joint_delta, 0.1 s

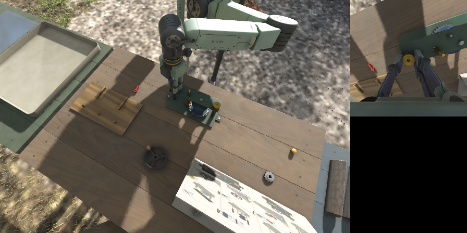R joints -59 99 72 121 72 101 143, 615 -18 936, 0 0 -100, 47 88 0, 27. Torso joints 618. Base. Camera 989 116 1496, -39 -14 -91, -29 96 -2

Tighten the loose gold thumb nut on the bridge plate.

R500500500499501500501511 B500500500
